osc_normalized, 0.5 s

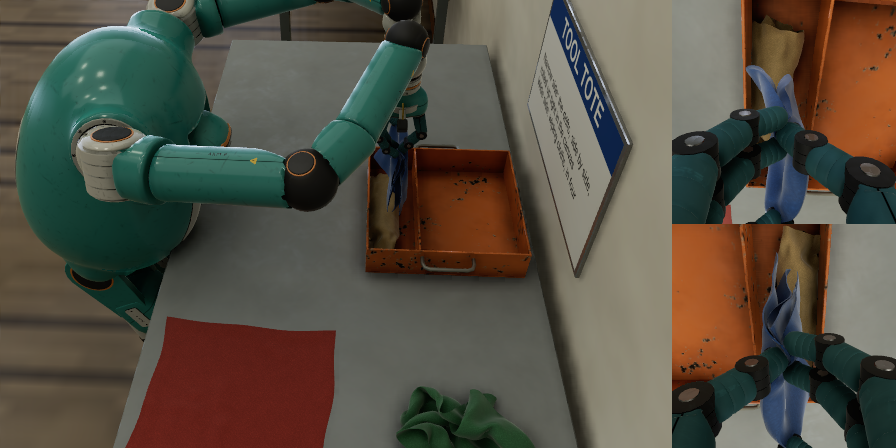R 531 -45 226, 2 8 -100, -100 -1 -2, 0, tips 0 -6 145, 12 8 145, -12 6 147. L 529 57 226, 2 -9 -100, 100 1 2, 0, tips 0 4 146, 12 -6 147, -12 -5 147. Base. Camera 445 -1039 1022, -3 70 -71, 100 3 0

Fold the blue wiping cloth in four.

[-0.127, -0.005, -0.136, -0.002, 0.029, -0.001, 1.00, 0.000, 0.000, 0.000, 0.000, 0.000, 0.000, 0.000, 0.000, 0.000, -0.129, -0.003, -0.128, 0.001, 0.021, -0.005, 0.99, 0.000, 0.000, 0.000, 0.000, 0.000, 0.000, 0.000, 0.000, 0.000, 0.000, 0.000, 0.000]
